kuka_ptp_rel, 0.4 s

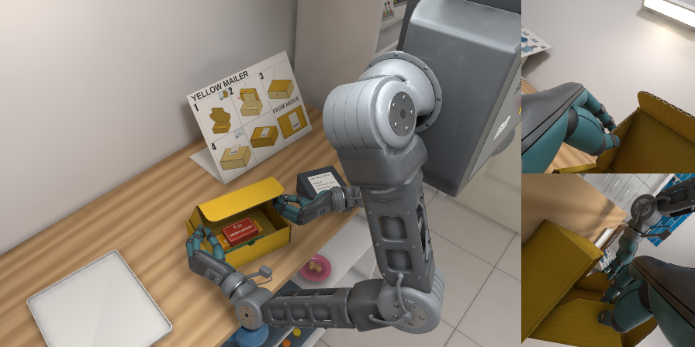R joints -11 17 -61 97 -133 -15 36, 307 128 1001, 96 26 2, -26 96 -14, 0, tips 15 38 124, 22 55 126, 3 50 126, -12 45 121. L joints -31 -2 20 88 160 -49 -84, 369 329 1000, 82 -57 -3, -53 -75 -39, 0, tips 18 -40 124, 23 -57 127, 4 -51 124, -12 -46 121. Torso joints 661. Base. Camera -186 700 1794, 51 -53 -68, -72 -69 -1

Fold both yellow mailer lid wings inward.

R: PTP_REL {A1 0.65, A2 1.75, A3 -0.50, A4 0.19, A5 -0.05, A6 3.45, A7 -0.65}
R: SET_index({index_x 0.2, index_y -1.5, index_z -1.1})
R: SET_middle({middle_x -0.1, middle_y 1.4, middle_z -0.2})
L: PTP_REL {A1 0.77, A2 0.07, A3 0.54, A4 -2.93, A5 1.05, A6 -0.89, A7 -0.84}
L: SET_thumb({thumb_x -1.1, thumb_y -0.1, thumb_z -0.1})
L: SET_middle({middle_x 0.9, middle_y 0.9, middle_z -1.5})
